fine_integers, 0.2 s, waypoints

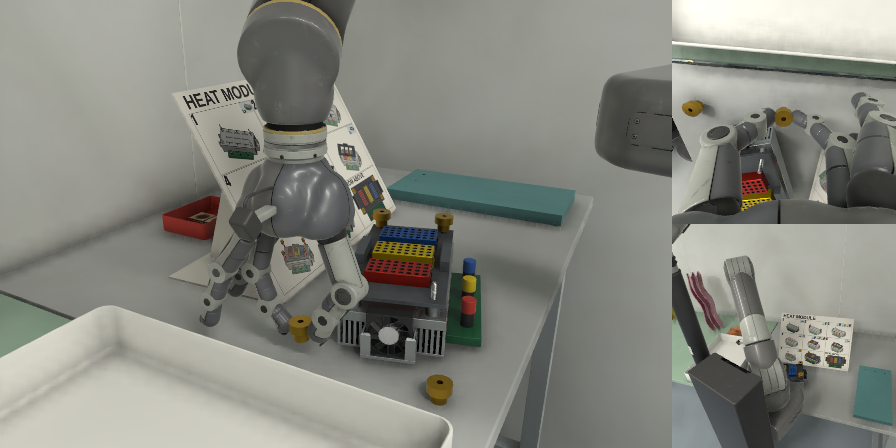R 343 372 58, 0 0 -100, 94 34 0, 19, tips 0 -23 176, 30 96 176, 0 19 178, -30 107 171. Base. Camera -67 699 361, 69 -64 -35, -68 -73 0
34251,37178,5779,-18095,-25651,4,1882,0,-2299,17568,3034,9589,17573,0,1914,17812,-3034,10725,17069,0,0,0

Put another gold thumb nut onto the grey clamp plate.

34205,36756,9362,-18193,-25641,11,448,0,-1141,17174,3034,9418,17628,0,122,17145,-3034,10525,17169,1,16,7
